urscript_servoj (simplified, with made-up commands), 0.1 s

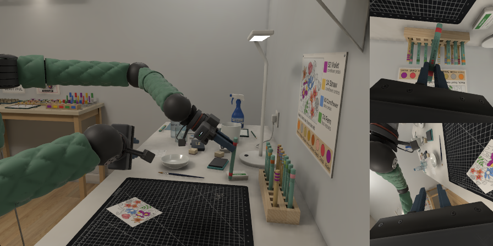R joints 60 46 -65 112 119 -43 39, 712 -10 205, -2 94 -34, 1 -34 -94, 28. L joints 88 36 -97 97 31 -66 72, 981 131 185, 82 7 -57, 3 99 16, 15. Torso joints 602. Base. Camera 997 -750 457, -18 96 -22, 98 19 0
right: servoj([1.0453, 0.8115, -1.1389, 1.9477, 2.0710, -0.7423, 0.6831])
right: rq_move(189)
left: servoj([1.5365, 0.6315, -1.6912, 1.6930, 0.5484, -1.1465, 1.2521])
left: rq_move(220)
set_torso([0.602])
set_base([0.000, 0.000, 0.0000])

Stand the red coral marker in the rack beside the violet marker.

right: servoj([1.0479, 0.8120, -1.1382, 1.9494, 2.0714, -0.7430, 0.6865])
left: servoj([1.5042, 0.5574, -1.6532, 1.5795, 0.4960, -1.0779, 1.3268])
left: rq_move(255)
set_torso([0.600])
set_base([0.000, 0.000, -0.0003])
